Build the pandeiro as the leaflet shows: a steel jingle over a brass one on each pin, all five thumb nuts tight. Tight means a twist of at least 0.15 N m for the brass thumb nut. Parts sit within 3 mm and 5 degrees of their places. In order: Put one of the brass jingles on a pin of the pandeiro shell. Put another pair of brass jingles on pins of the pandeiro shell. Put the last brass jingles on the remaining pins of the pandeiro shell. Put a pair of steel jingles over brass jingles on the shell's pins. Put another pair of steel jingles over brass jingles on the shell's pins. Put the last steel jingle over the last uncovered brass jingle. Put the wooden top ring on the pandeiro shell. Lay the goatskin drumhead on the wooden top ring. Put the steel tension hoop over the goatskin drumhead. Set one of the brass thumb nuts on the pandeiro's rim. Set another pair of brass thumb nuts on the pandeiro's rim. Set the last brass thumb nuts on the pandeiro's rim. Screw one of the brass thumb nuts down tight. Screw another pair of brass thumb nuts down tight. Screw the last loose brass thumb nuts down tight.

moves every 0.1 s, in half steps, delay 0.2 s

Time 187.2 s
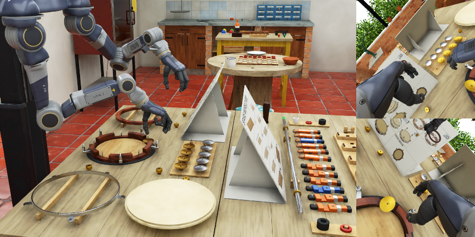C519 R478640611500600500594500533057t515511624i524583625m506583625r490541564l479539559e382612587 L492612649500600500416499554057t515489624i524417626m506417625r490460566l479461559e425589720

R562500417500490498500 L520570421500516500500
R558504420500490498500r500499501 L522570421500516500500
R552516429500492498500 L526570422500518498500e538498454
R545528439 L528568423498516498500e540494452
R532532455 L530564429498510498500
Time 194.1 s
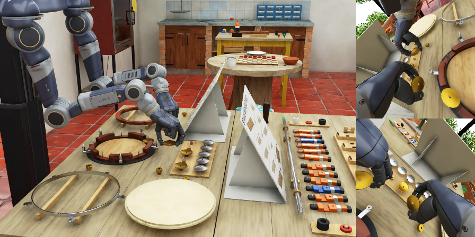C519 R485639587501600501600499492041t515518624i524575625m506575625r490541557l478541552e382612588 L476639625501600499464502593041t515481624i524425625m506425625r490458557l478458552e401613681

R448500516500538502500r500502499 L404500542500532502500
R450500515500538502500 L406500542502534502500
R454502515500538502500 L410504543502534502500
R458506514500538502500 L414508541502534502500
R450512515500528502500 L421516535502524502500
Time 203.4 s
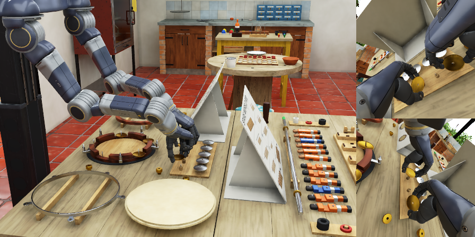C519 R493643569502600501562498578041t515518624i524574625m506574626r490541561l479540556e409603580 L498644598502600500401502516041t515481624i524425625m506425625r490460561l479460556e425604668

R398490533500480502500r500501497l500501498 L399490527500492502500
R394498532500482502500 L397496527502492502500r500499498l500499498
R396502532500482502500 L397500525502492502500
R396502534500482502500r499501498l500501498 L397502525500492502500
R396502534500482502500 L395502528500492502500r500499499l500499498
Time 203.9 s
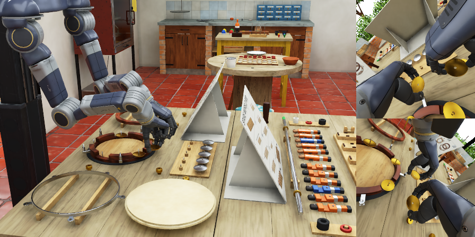C519 R467639577501600500548499588041t515518624i524574625m506574626r490541557l479541553e389611581 L474639605502600500400502509041t515482624i524425625m506425625r490460558l478459553e408612674

R396500534500482502500 L395500528502492502500
R396502532500482502500 L397500527502492502500
R398506531500482500500 L397502525500492500500r499499499
R406514530500486500500 L397502525500492500500
R418524528500490502500 L397500527500492502500
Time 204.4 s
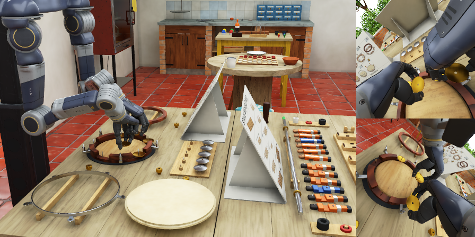C519 R439639586501600500532500595041t515518624i524574625m506574626r490542556l478542551e362614574 L446639612501600500400501501041t515481624i524425625m506425625r490459557l478458551e388614682

R439530520 L397502527502492502500
R462528513e450482471 L399506527502492502500e447486534
R481518506 L409514525500494502500
L422524521500496502500
L442530515
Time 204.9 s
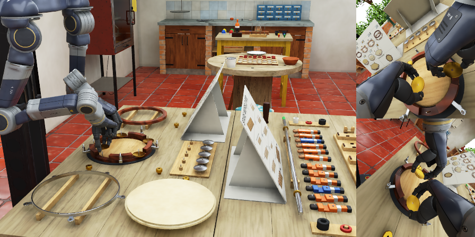C519 R422646592500600500526500596041t515518624i524574625m506574626r490542556l478542551e345609566 L417641620500600500400500493041t515481624i524425625m506425625r490458556l478458551e372610692

L461528511
L481518508
hold
hold
hold
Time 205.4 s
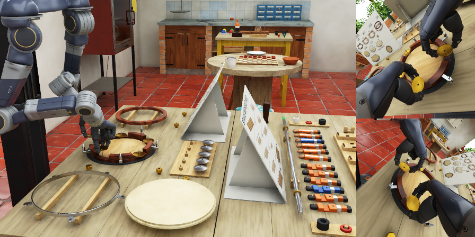C519 R422646591500600500527500596041t515518624i524574625m506574626r490542556l478542551e345609566 L408646622500600500400500492041t515482624i524426625m506425625r490458556l478458551e367608697

L498500500
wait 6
L502500500
R500500502t502511498r500501500
hold
hold
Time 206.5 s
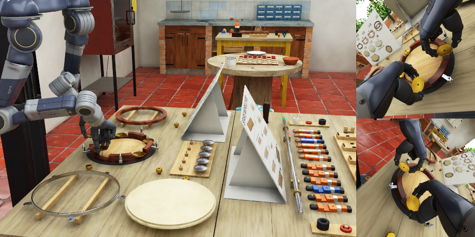C519 R423646591500600500527500596041t515518624i524574625m506574626r490542556l478542551e345609566 L408646622500600500400500492041t515482624i524426625m506425625r490458556l478458551e367608697

hold
R500506498 L498506500
R502510498 L498512500
R502512500 L498514500
R500512500 L498512500
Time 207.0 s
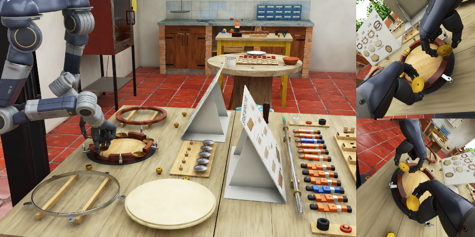C519 R423648591500600500526500596040t516518624i524574625m506574626r490543556l478542551e345609566 L408648622500600500400500492041t515482624i524426625m506425625r490458556l478458551e367608697

R498516500 L498516500
R498518500t500511498 L498520500
R498522500 L498524502
R498524500 L500524502
R498516500 L498516500
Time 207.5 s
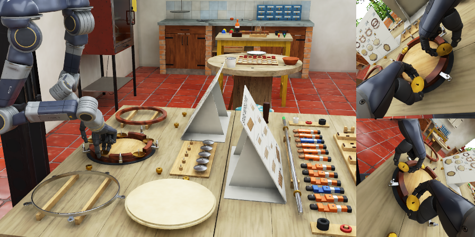C519 R423652591500600500526500596040t516518624i524574625m506574626r490543556l478542551e344609566 L408653622500600500400500492041t515481624i524425625m506425625r490458556l478458551e366607697

hold
L500500500
hold
Rt500508499i499496500m500496499 Lt500493499i500504500m500504499r500499500
R500500502t500503500i500499500m500499500 Lt500497500i500501500m500501500
Rt500499500i500501500m500501500 Lt500501500i500499500m500499500r500501500
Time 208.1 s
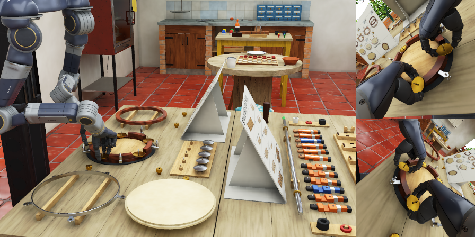C519 R423654591500600500527500596041t515518624i524574625m506574626r490543556l478542551e344609566 L408655622500600500400500492041t515482624i524426625m506425625r490458556l478458551e366607697

Rt500498500i500502500m500502500 Lt500502500i500498500m500498500r500501500
Rt500497500i500503500m500503500 Lt500503500i500496500m500496500
Rt500496500i500504500m500504500 Lt500504500i500495500m500495500
R500496500t500494500i500507500m500507500r500498504l500498504 L498496502t500505500i500492500m500492500r500500503l500502504
R500476500t500496500r500499504l500499503 L498476502m500493500r500501504l500501503
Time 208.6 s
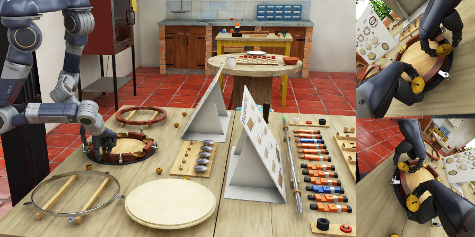C519 R423654591500600500527500596048t515515624i524577626m507577626r490543556l478542551e344609566 L408655622500600500400500492049t515485624i524422625m506422625r490458556l478458550e366607697

R502456500500502500500r500498507l501498506 L502456502i500498500m500497500r500501508l501502506
R516444499500508500500l500500503 L511450502500508498500l501501503
R536442495500514500500r500500504l500500503 L521454506500518500500m500501500l500500502
R562454493500520500500r500500502l500500502 L539462511500528502500r500500502l500500502
R586470490500524500500r500500502 L553468512500534500500
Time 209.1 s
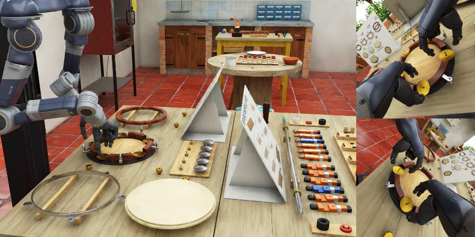C519 R427643591500600500532500595057t515511624i524583626m507583626r490541563l478540557e349611568 L410645623500600500400500499057t515489624i524417625m506416625r490460564l478460556e366607698

R600486489500528500500 L554478514500536498500r500500501
R602494489500530500500r500500501l501500501 L551486513498538498500l500500502
R601498487498530500500r500500501 L551494511498538500500
R603498487498530500500 L552496509500538500500l501500501
R603498487500530498500l500499501 L556498508500538498500
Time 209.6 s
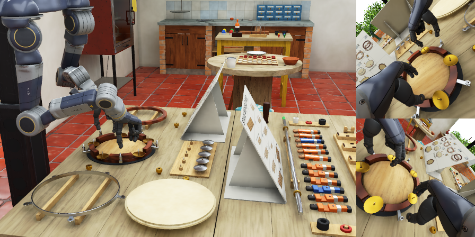C519 R453639587499600500555500583057t515511624i524583626m507583626r490541566l479540559e372614578 L424640626499600500405499532057t515489624i524417625m506417625r490460566l478461559e362604702

R603498487500530498500 L561498509500538498500
R603500487500530498500 L563500509500538498500
R601500487500530498500e575476523 L566498506500534498500
R601498487498530498500e573472523 L582498503500520498500
R602498489497528496500 L598498500
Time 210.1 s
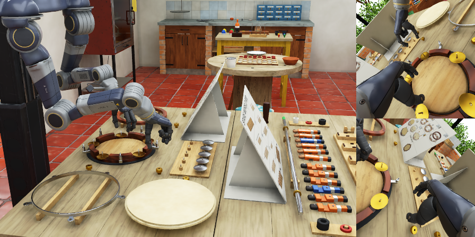C519 R482639584499600501576500565057t515511624i524583626m507583626r490540566l479539560e394609584 L442639628500600500422500562057t515489624i524417625m506417625r490460566l479461559e367608696

R603502487499530496500 L605498497
R599508488500530498500 L606498492500500500500
R588518490498522498500 L606498488
R572530491498512498500 L603498487
R551536492 L602498481
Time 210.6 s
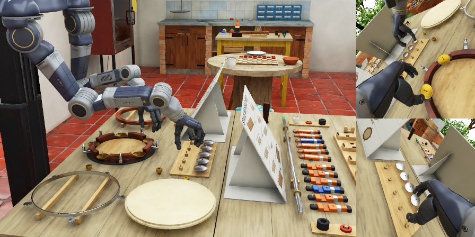C519 R509641581499600500590501543057t515511624i524583626m507583626r490540566l479539560e414599586 L471639626500600500424500565057t515489624i524417625m506417625r490460566l479461559e387614678

R532534496 L603498477
R514522497499500496500 L603498473
L600498467
R496500501 L599500463
L597506462
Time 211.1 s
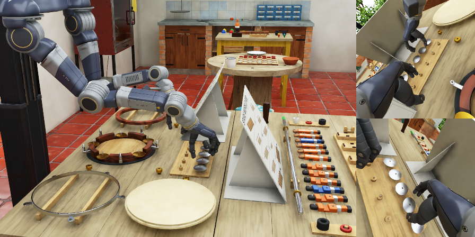C519 R518648579500600500591500542057t515511624i524583626m507583626r490540566l479539560e420595583 L499639620499600500424500565057t515489624i524417625m506417625r490460566l479461559e412610665

L586518461
L571530466
L550536474
L531534482
L513520492
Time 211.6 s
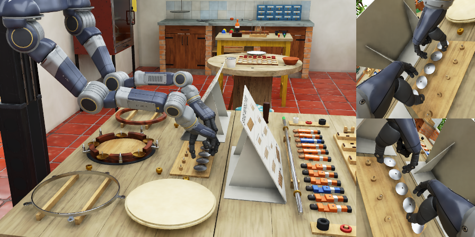C519 R518648579500600500591500542057t515511624i524583626m507583626r490540566l479539560e420595584 L522646610499600500424499565057t515489624i524417625m506417625r490460566l479461559e431598657

L500506498
hold
hold
L498500500
hold
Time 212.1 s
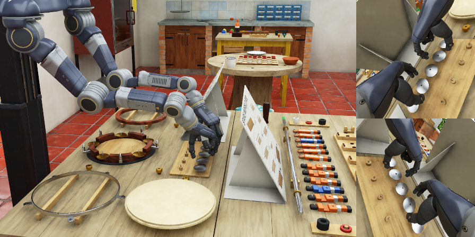C519 R517648579500600500591500542057t515511624i524583626m507583626r490540566l479539560e420595584 L523648609500600500424500565057t515489624i524417625m506417625r490460566l479461559e432597656

hold
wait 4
R496496501 L496498501
hold
hold
hold
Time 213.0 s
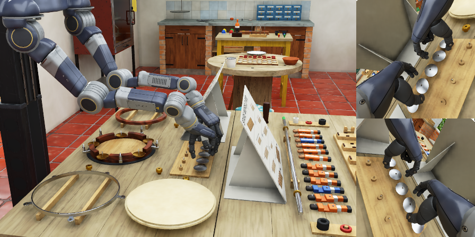C519 R517648579500600500591500542057t515511624i524583626m507583626r490540566l479539560e419595584 L523648609500600500424500565057t515489624i524417625m506417625r490460566l479461559e432597656

R498512500502500498500 L498512498498500498500
R498526498 L496524499
R496532499502500498500 L496530501498500498500
R498524500 L498524500
R498514502 L498514500
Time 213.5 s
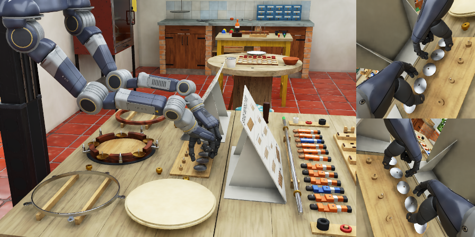C519 R517653579502600501591498542057t515511624i524583626m507583626r490540566l479539560e419595583 L523653609501600498424502565057t515489624i524417625m506417625r490460566l479461559e432598656

hold
hold
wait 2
Rt500504500i500496500m500495500 Lt500496500i500504500m500504500
Rt500511500i500488500m500489500 Lt500489500i500511500m500512500
Rt500505500i499498500m500497499r500500499l500500499 Lt500495500i499502500m500502500
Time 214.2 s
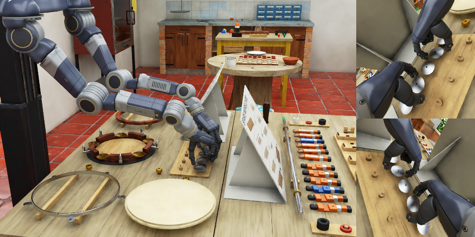C519 R517654579502600501591498542057t515511624i524583626m507583626r490540566l479539560e419596583 L523654609501600498424502565057t515489624i524417625m506417625r490460566l479461559e432598657

Ri499498500m500497500r500499500 Li500502500m500502500
Ri500497500m500498500 Li500501500m500501500
Rt500505499i500493499m500494499r500500499 Lt501495499i500505499m500505499r500500499
Rt500510499i500492499m500493498r500500497l501501498 Lt501491499i499507499m500507499r500500497l500500497
R498496500t500511499l501501497 L496496501t500499500i500501500m500501500r500500501l500501500
